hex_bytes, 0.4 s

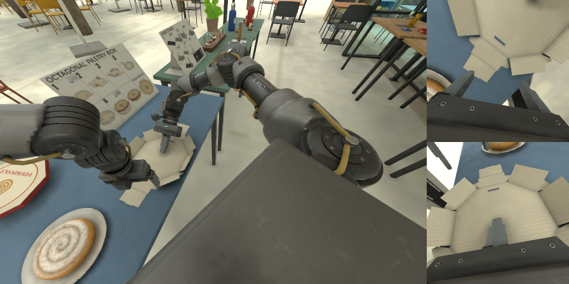R -224 517 366, -26 64 -73, -94 -1 33, 0. L -242 457 183, 0 100 1, 100 0 9, 100. Base. Camera 1334, 0 78 62, 100 0 0

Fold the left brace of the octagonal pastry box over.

800800800800800800FFF6D760C8307FC7F2B46185800800800
